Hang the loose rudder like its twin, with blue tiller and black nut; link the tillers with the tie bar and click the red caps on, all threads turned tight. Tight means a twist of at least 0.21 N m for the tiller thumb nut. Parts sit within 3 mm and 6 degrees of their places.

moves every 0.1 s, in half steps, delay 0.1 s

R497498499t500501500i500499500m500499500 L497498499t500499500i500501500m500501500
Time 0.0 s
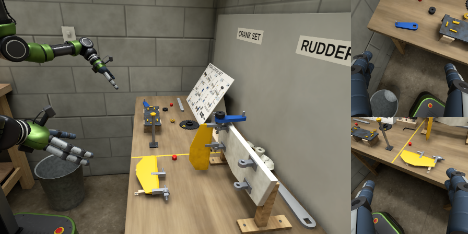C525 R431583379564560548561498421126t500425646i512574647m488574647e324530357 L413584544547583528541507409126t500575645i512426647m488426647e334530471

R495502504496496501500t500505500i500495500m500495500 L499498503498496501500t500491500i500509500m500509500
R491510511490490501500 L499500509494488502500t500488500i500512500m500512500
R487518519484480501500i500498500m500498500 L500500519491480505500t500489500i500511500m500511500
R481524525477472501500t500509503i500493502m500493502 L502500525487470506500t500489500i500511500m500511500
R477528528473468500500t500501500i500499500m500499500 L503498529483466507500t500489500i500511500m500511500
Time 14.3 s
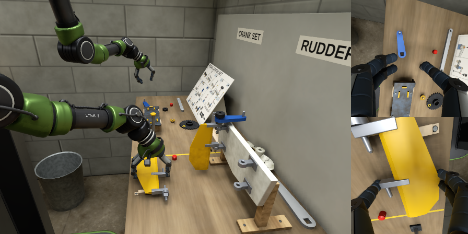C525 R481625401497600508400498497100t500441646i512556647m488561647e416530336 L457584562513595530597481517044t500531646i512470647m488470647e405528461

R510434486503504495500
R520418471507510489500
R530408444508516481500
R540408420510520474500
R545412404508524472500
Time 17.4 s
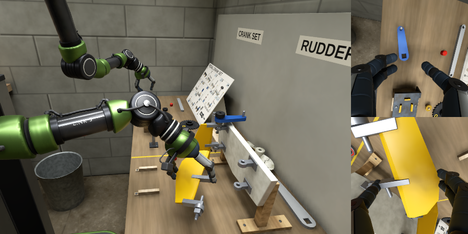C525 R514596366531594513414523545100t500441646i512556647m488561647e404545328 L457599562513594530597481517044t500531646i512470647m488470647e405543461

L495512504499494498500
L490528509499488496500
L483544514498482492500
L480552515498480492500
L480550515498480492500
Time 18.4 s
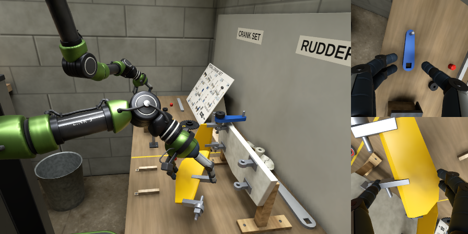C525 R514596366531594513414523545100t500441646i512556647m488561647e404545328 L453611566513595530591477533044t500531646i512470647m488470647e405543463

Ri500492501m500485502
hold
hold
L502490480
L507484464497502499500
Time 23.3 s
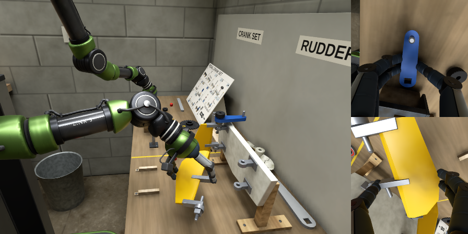C525 R514596366532594512414523545100t500441646i512557647m488561647e404545328 L464627550500600500594500534022t500520644i512481646m488479646e412540471

R509494489475486495500 L498434501
R508492485469482495500 L500414500
R505492484465478496500 L500402494499500498500
R503494484461478496500 L506398486503502495500
R501494485461478496500 L523402466509506489500
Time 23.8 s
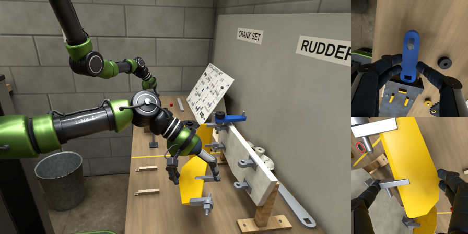C525 R516596363534594497410533529100t500441646i512557647m488561647e405545328 L464613549500600500594500534021t500519644i512480646m488482646e410541467

R500496485459478496500 L539414437514510485500i500523491m500517493
R499496484459478496500 L554426413519514481500
R497496484459480496500 L562438396521516481500
R496496487459480496500 L563448388519518481500
R494496487459480496500 L564454383515518483500
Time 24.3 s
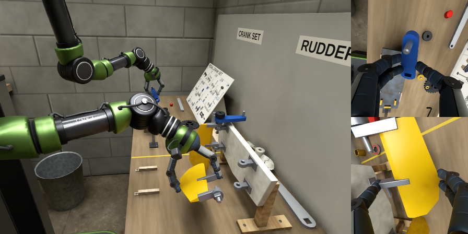C525 R516595360539589475409541503100t500441646i512557647m488561647e406545328 L474596535512599512596485525020t500518644i512480647m488482646e405545453

R494498489459482496500 L561456382514520485500
R494498489459482496500 L559458383513522488500
R495498491459482496500 L557458381509522489500
R494498489459482496500 L556460379505524490500
R497498490459484496500 L555460377503524491500
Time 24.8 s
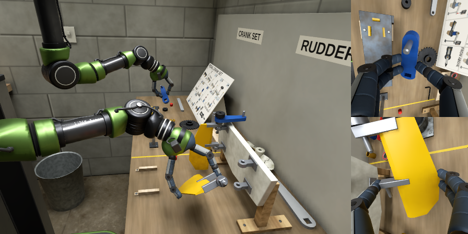C525 R516594358547576455412541477100t500441646i512557647m488561647e406545327 L488587510523595519596474509020t500518644i512480647m488482646e396546440

R497498490458484494500 L554460378500526494500
R500496494458486494500 L550460381499526496500
R502496493456486493500 L546460387497526497500
R506498494456486493500 L536466402496524499500
R509498495456486493500 L528472424496518499500t500478490i500524489
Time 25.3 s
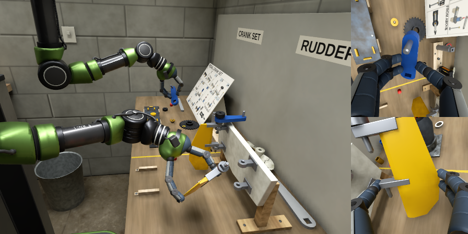C525 R516594355556557440417534456100t500441646i512557647m488561647e407545327 L500579485530594515595471491020t500518644i512480647m488482646e392545438

R513498496458488492500 L516482453496512499500
R518498496457490491500
R525500498457490491500
R531500499457490491500
R541500497459492490500
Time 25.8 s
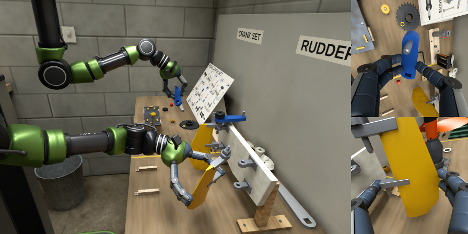C525 R520593354563534431423523441100t500441646i512557647m488561647e411546330 L504576477531594511594471485020t500518644i512480647m488482646e392545439

R546502494462494491500
R546500494467496494500
R540500494475496495500
R525498494484498497500
hold
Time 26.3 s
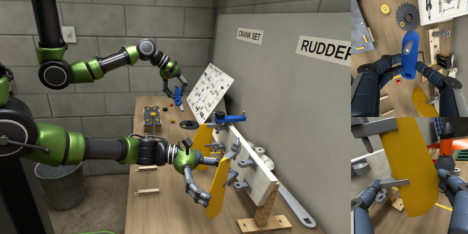C525 R530593354568511427427511433100t500441646i512557647m488561647e419545337 L504576477531594511594471485020t500518644i512480647m488482646e392545439

hold
hold
hold
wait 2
L498498501
L498498501t500478491i500525489
